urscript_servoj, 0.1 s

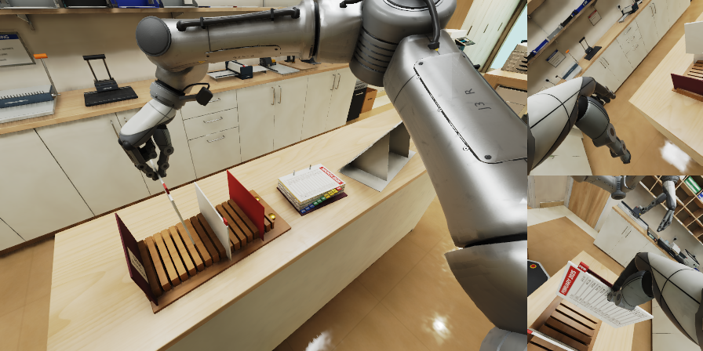R joints 112 36 -85 90 141 -56 -47, 555 111 301, 0 0 -100, -38 93 0, 0, tips 18 45 134, 18 58 135, 7 48 68, -11 46 61. L joints 0 84 45 129 92 -99 36, 429 500 378, 0 0 -100, -100 -1 0, 104, tips 9 10 133, 25 -112 135, 6 -113 135, -11 -113 131. Torso joints 735. Base. Head -14 38. Camera 139 -18 586, 76 -19 -62, -24 -97 0
servoj([1.9484, 0.6307, -1.4868, 1.5791, 2.4646, -0.9819, -0.8121]) # right
rq_move(255) # right
set_thumb([0.018, 0.045, 0.134]) # right
set_index([0.018, 0.058, 0.135]) # right
set_middle([0.007, 0.048, 0.068]) # right
set_ring([-0.011, 0.046, 0.061]) # right
servoj([-0.0013, 1.4744, 0.7916, 2.2497, 1.5976, -1.7309, 0.6214]) # left
rq_move(0) # left
set_thumb([0.009, 0.010, 0.133]) # left
set_index([0.025, -0.112, 0.135]) # left
set_middle([0.006, -0.113, 0.135]) # left
set_ring([-0.011, -0.113, 0.131]) # left
set_torso([0.735])
set_base([0.000, 0.000, 0.0000])
set_head([-0.2428, 0.6617])

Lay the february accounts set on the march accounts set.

servoj([2.0193, 0.6669, -1.4299, 1.5167, 2.4913, -1.1361, -0.8373]) # right
set_thumb([0.023, 0.084, 0.111]) # right
set_index([0.027, 0.017, 0.108]) # right
set_ring([-0.011, 0.046, 0.060]) # right
servoj([-0.0008, 1.4753, 0.7923, 2.2497, 1.5986, -1.7314, 0.6221]) # left
set_base([0.000, 0.000, -0.0002])
